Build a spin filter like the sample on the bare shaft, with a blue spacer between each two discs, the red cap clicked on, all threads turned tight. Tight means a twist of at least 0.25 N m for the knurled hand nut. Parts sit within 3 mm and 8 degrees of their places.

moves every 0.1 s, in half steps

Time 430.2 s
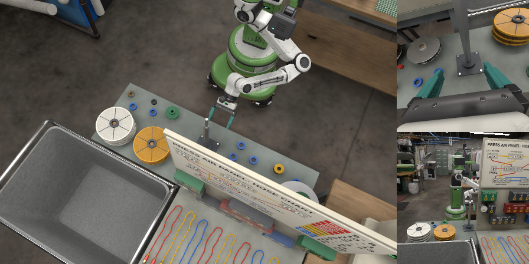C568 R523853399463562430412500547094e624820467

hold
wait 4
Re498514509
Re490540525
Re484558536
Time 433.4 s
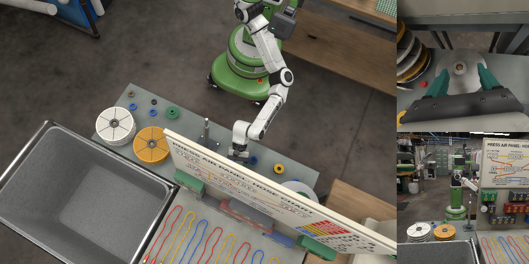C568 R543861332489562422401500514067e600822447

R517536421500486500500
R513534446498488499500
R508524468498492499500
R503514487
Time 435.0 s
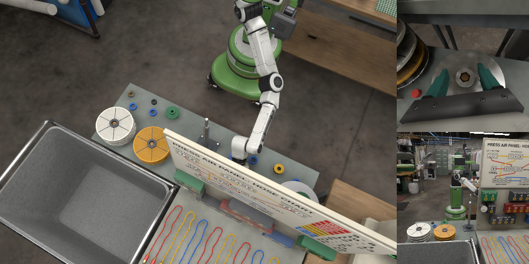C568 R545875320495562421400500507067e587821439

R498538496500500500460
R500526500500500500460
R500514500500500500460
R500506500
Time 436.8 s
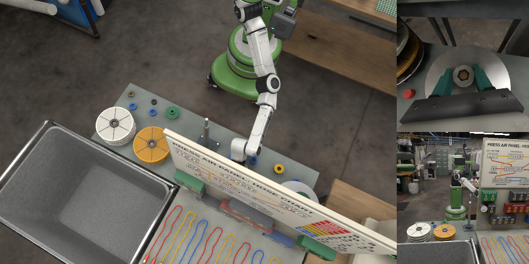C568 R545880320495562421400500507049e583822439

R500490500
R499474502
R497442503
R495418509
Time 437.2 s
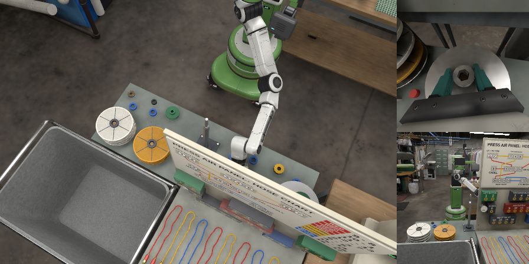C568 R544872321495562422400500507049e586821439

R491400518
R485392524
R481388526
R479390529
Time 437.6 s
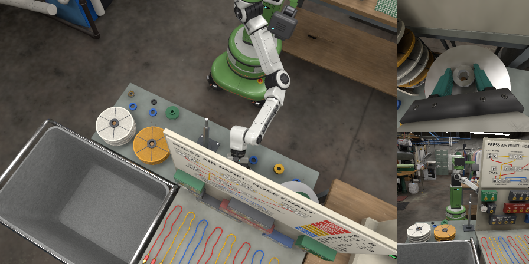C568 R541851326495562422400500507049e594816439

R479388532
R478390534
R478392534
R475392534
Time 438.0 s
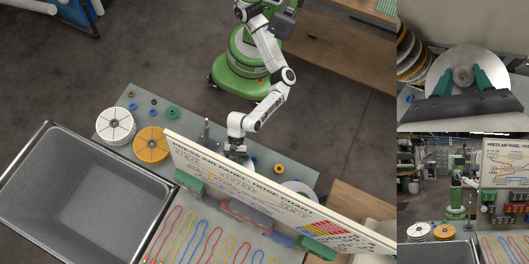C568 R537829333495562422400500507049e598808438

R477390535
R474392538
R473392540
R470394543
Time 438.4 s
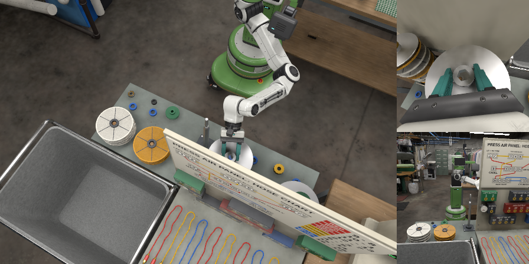C568 R532807341495562422400500507049e599797435

R468398546
R466404552
R458416561
R450430571e474470484
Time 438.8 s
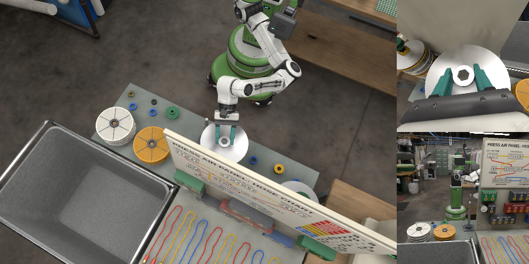C568 R524789353495562422400500507049e597786432

R444454581e469488485
R442478587
R442496587
R446508582
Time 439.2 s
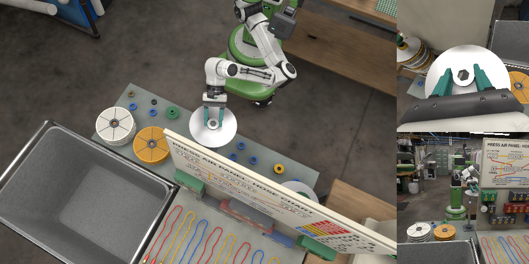C568 R513786370495562421400500507049e591784429

R458510564
R473508540e487488494
R488504518e494486498
R495500506e498494499
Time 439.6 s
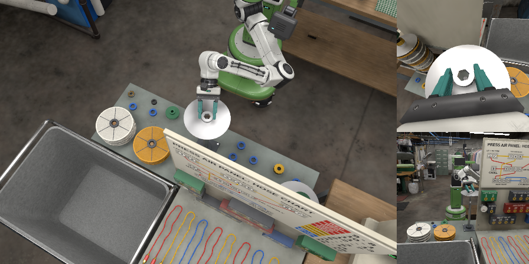C568 R508787378495562421400500507049e588783428

Re503498500
hold
hold
hold
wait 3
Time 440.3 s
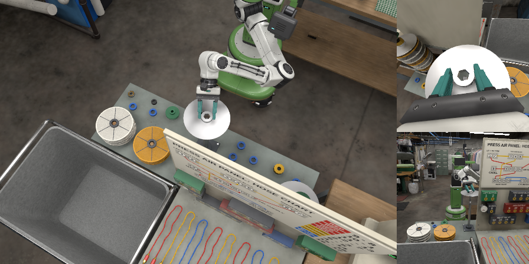C568 R508787378495562422400500507049e588783428

R500506503
R500520503
R499548502
R499572502
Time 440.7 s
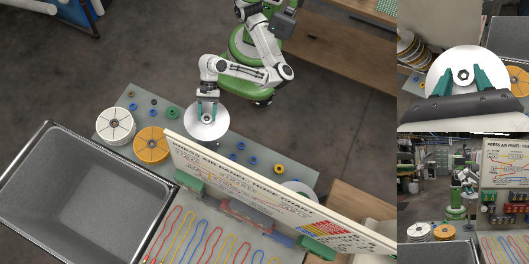C568 R507795378495562421400500507049e588786428

R499588502
R500590503
R500580503
R502566501
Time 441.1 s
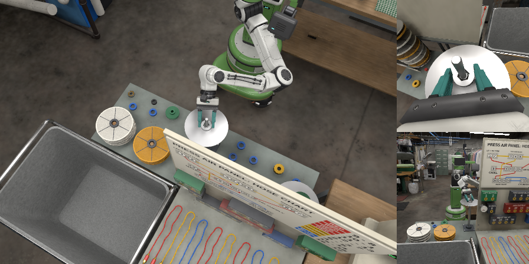C568 R507813378495562421400500507049e591797431

R502566501
R499576502
R499590502
R502602501
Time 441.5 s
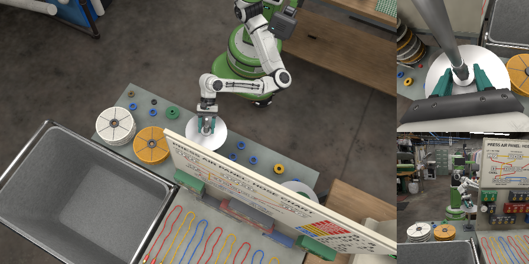C568 R507831378495562421400500507049e592807434

R500608503
R500608503
R500608503
R500610503
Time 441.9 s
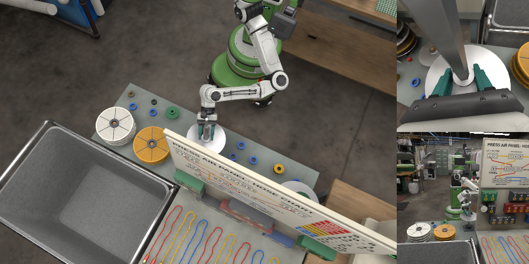C568 R508854378495561421400500507049e593818440

R500608500
R500604500e493552531
R500592503
R500576503
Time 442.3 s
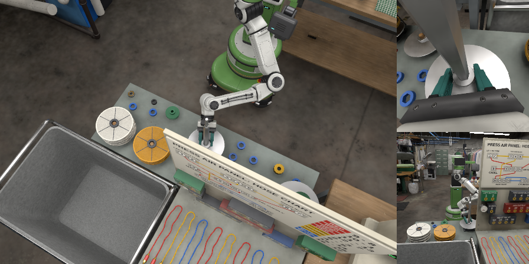C568 R507876378495562421400500507049e591829446

R500546503
R502524501
hold
R500500500
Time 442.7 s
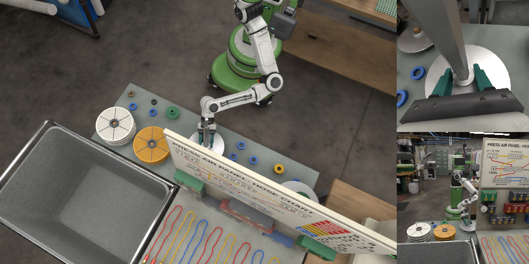C568 R508881378495562421400500507049e590831448

hold
hold
hold
R499500502500500500512
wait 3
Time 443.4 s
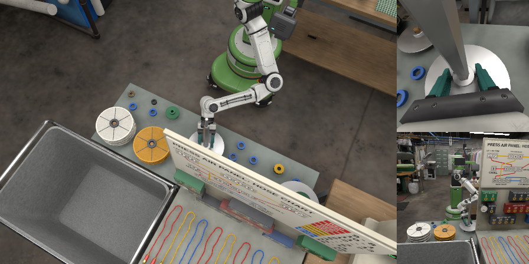C568 R507881378495562421400500507061e590831448

hold
hold
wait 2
R502494507
R502488517
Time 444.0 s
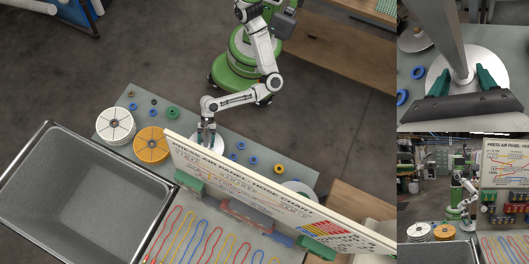C568 R507880379495562421400500507061e591831448

R499474533
R492464548
R476454555500502500500
R454450553500506500506
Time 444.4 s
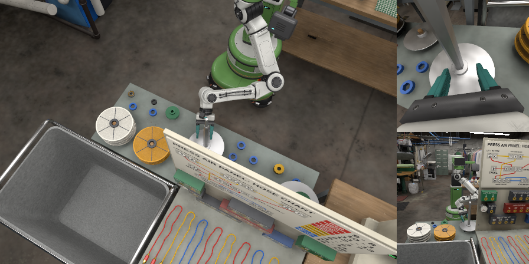C568 R504872389493562422400500508061e592831448

R430452539500508500500
R414456523500510500500
R404460504500510500500
R401462492500508500500
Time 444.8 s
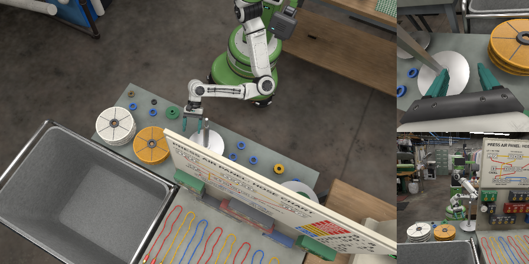C568 R486863393488562422401500515067e579829442

R397466484500508500500
R398468479500510500500
R399470475500510500500
R399474472499510502500
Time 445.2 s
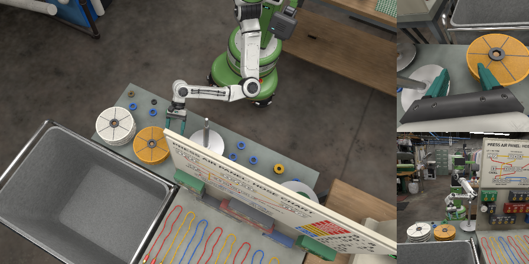C568 R464857388484562423402500521067e560823435

R400478471499510502500
R402482469499510502500
R406494467500512500500
R416506468500512500500
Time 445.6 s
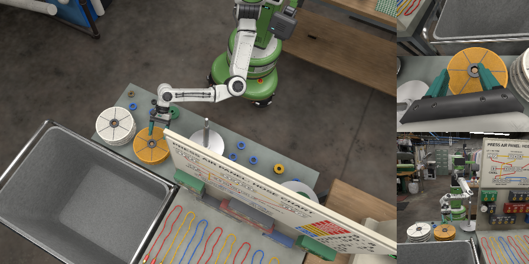C568 R444855382478562425404500528067e542817433

R441510475499508502500
R464512484499506502500
R486508491
hold
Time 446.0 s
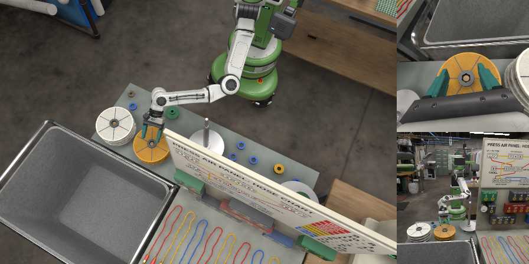C568 R437857379475562425405500531067e534815434

hold
hold
R500500500
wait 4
R498506499500502500500
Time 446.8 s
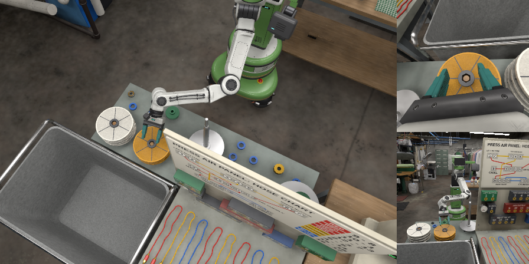C568 R437857379475562425405500532067e535815434

R498514496500504500500
R497528495500506500500
R495540493500508500500
R495542496
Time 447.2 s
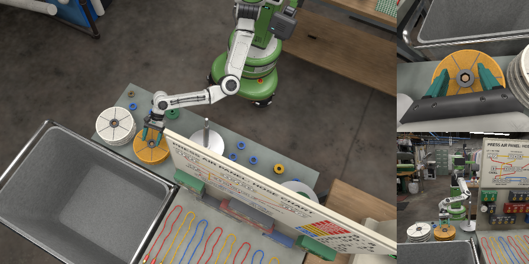C568 R436864377472562427407500536067e535817435

R497536497500504500460
R498526499500502500460
R500516500500500500460
R499506502499500502460
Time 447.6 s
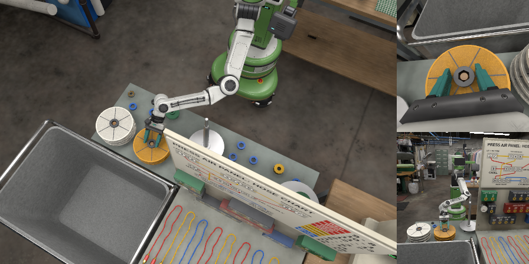C568 R436869377471562427407500537051e534820437

R499502502500500500460
R500500500500500500490
R500500500500500500490
R500500500500500500490
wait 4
R500490500
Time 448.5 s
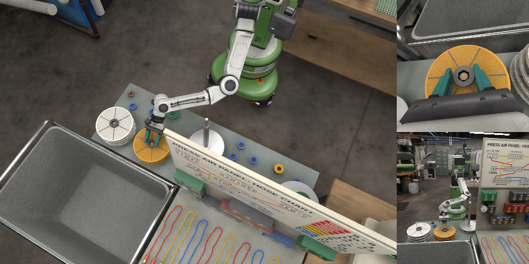C568 R436869377471561427407500537049e534820437

R500476500
R503450500
R510430500
R518412500
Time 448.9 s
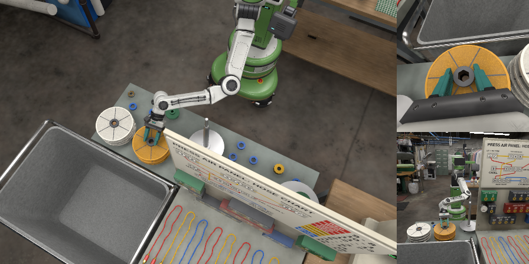C568 R437860377471562427407500537049e536817434

R526402500
R533398501
R538398500
R544398500
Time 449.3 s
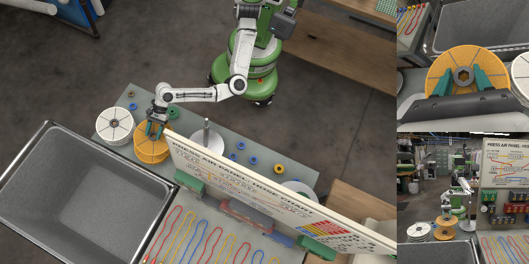C568 R443839377471562427407500537049e543809429

R546400501
R547400499
R547402499
R550402499
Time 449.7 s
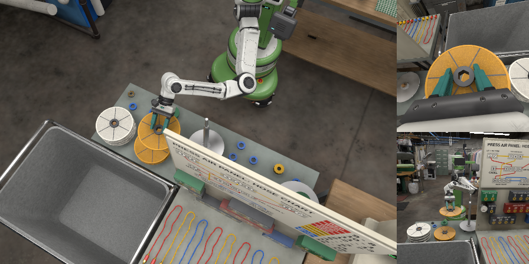C568 R453818377471562427407500537049e551800426

R551402500
R553404502
R556406501
R561410501
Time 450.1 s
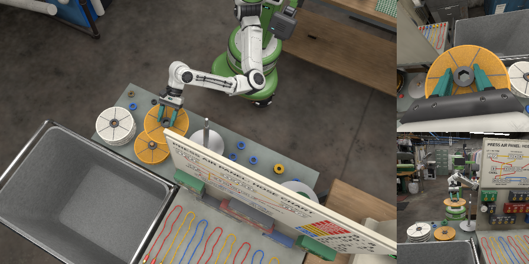C568 R464799378471562427407500537049e559790423

R567414500
R577428501
R587444501
R597468501
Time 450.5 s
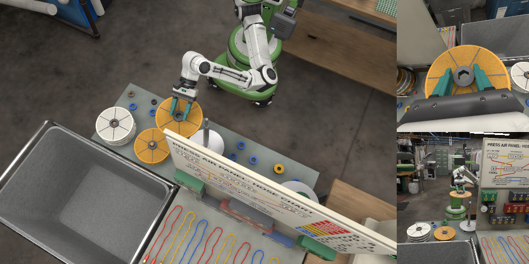C568 R480783378471562427407500537049e572784424

R602486501
R602502501
R592510500
R568514501
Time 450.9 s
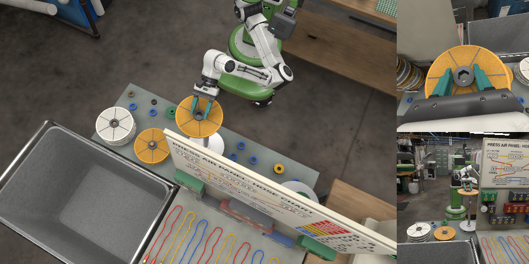C568 R501783378471561427407500537049e590788429

R543510501
R520504501
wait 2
R500500500
hold
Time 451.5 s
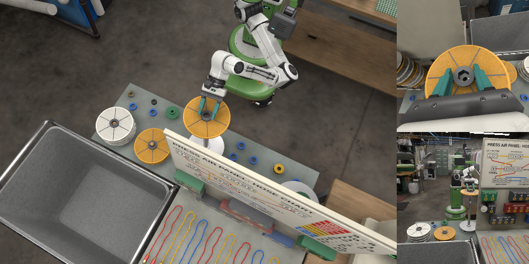C568 R507784378471562427407500537049e595790431

hold
hold
R500506500
R502520501
R502546501
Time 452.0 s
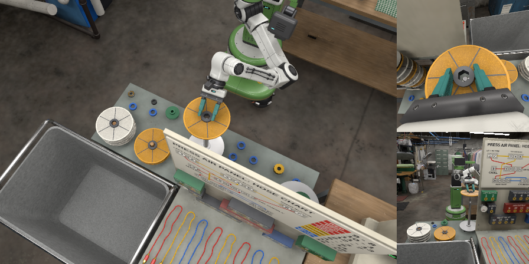C568 R507788378471562427407500537049e595791431

R500570500
R499586502
R500590503
R502580501
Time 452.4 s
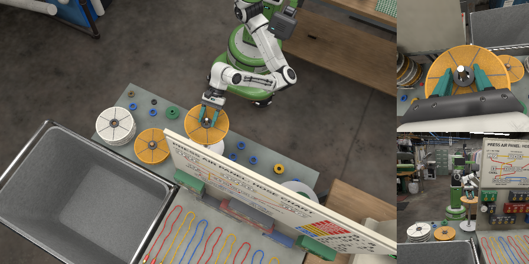C568 R507806378471561427407500537049e597803436

R500566500
R500562500
R499570502
R502586501
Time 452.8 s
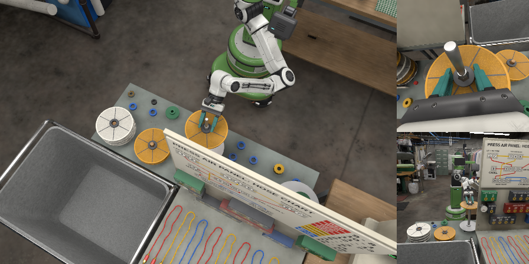C568 R507820378471562427407500537049e599813440

R502598501e504566539
R502606501
R499606502
R500606500
